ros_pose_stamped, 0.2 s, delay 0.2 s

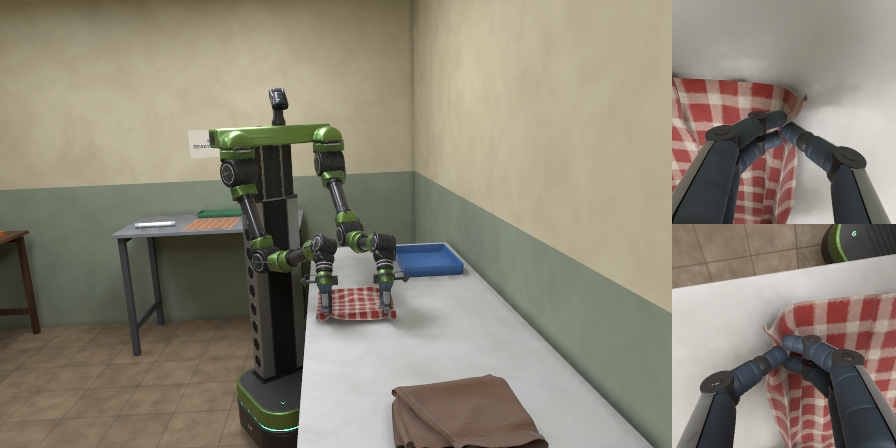R 586 -142 38, -2 2 -100, -82 57 3, 0, tips 0 -6 142, 12 7 144, -12 5 144. L 709 32 39, -2 2 -100, 82 -57 -3, 0, tips 0 6 142, 12 -6 144, -12 -6 145. Base. Camera 1992 -1003 709, -82 53 -21, 55 83 -4
right_pose: {position: {x: 0.5859, y: -0.1417, z: 0.0381}, orientation: {x: 0.464, y: -0.886, z: -0.015, w: 0.005}}
right_gripper: {position: 0.0000}
right_thumb: {thumb_x: 0.0000, thumb_y: -0.0062, thumb_z: 0.1417}
right_index: {index_x: 0.0115, index_y: 0.0067, index_z: 0.1443}
right_middle: {middle_x: -0.0115, middle_y: 0.0053, middle_z: 0.1437}
left_pose: {position: {x: 0.7085, y: 0.0315, z: 0.0388}, orientation: {x: -0.886, y: -0.463, z: 0.005, w: 0.013}}
left_gripper: {position: 0.0000}
left_thumb: {thumb_x: 0.0000, thumb_y: 0.0057, thumb_z: 0.1422}
left_index: {index_x: 0.0115, index_y: -0.0057, index_z: 0.1443}
left_middle: {middle_x: -0.0115, middle_y: -0.0062, middle_z: 0.1447}
base: {forward: 0.0000, left: 0.0000, turn_left: 0.000}

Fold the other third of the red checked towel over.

right_pose: {position: {x: 0.5722, y: -0.1318, z: 0.0708}, orientation: {x: 0.468, y: -0.884, z: -0.003, w: -0.002}}
right_thumb: {thumb_x: 0.0000, thumb_y: 0.0135, thumb_z: 0.1299}
right_index: {index_x: 0.0115, index_y: -0.0099, index_z: 0.1362}
right_middle: {middle_x: -0.0115, middle_y: -0.0092, middle_z: 0.1367}
left_pose: {position: {x: 0.6948, y: 0.0406, z: 0.0713}, orientation: {x: -0.886, y: -0.463, z: 0.002, w: 0.004}}
left_thumb: {thumb_x: 0.0000, thumb_y: -0.0150, thumb_z: 0.1294}
left_index: {index_x: 0.0115, index_y: 0.0108, index_z: 0.1355}
left_middle: {middle_x: -0.0115, middle_y: 0.0116, middle_z: 0.1357}
base: {forward: 0.0000, left: -0.0003, turn_left: 0.000}
